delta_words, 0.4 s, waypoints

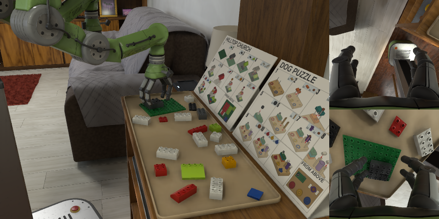R -34 463 1147, -2 100 -2, -75 -3 -66, 76, tips 19 -46 146, 18 46 146, -18 48 147, -18 -48 147. L -332 334 1443, 0 100 0, 56 0 -83, 126, tips 18 74 147, 18 -74 147, -18 -74 147, -18 74 147. Base. Camera 523, 0 41 91, 100 0 0

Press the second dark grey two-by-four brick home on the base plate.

R left 5 up 6 near 18 tipnear 2 ccw 37 tipleft 1 open 1t500500500i500500500m500500500r500500500 L right 0 tipaway 0 B500500500
